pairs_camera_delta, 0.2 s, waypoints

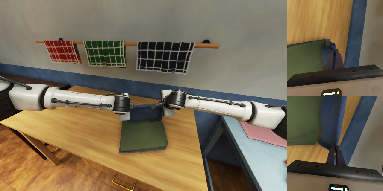R 107 62 627, -9 17 98, -9 -98 16, 6. L -108 78 602, -10 17 98, -10 -98 17, 6. Base. Head 0 32. Camera 1387, 0 -85 -53

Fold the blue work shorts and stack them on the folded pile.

R: position x=+1 y=+15 z=-9 rotation rx=+0.0 ry=+0.1 rz=+0.0 grip=-1 | L: position x=+1 y=+15 z=-9 rotation rx=+0.5 ry=+0.0 rz=+0.0 grip=-1 | base forward=+0 left=+0 turn_left=+0.0
